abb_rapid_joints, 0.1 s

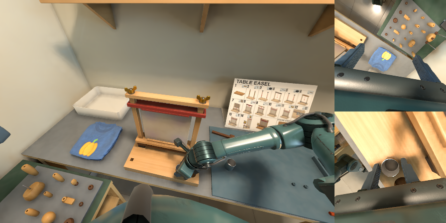R joints 67 47 -107 122 -138 55 42, 353 -113 49, 23 25 -94, 74 -67 0, 47. L joints 126 73 -85 124 -57 115 -121, 290 300 440, 0 0 -100, 0 100 0, 110. Torso joints 432. Base. Camera 112 -14 607, 74 -13 -66, -17 -99 0
T_ROB_R: MoveAbsJ [66.5,47.0,-107.3,121.9,-137.7,55.3,42.0], vmax, fine, tool0;
T_ROB_R: g_MoveTo 46.9;
T_ROB_L: MoveAbsJ [125.6,73.3,-85.1,124.1,-57.4,115.0,-121.2], vmax, fine, tool0;
T_ROB_L: g_MoveTo 110.0;
Set_torso [431.7];
Set_base [0.0,0.0,0.0];

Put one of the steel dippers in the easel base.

T_ROB_R: MoveAbsJ [67.0,47.5,-107.1,122.9,-137.3,55.9,42.0], vmax, fine, tool0;
Set_base [-0.1,-0.2,0.0];
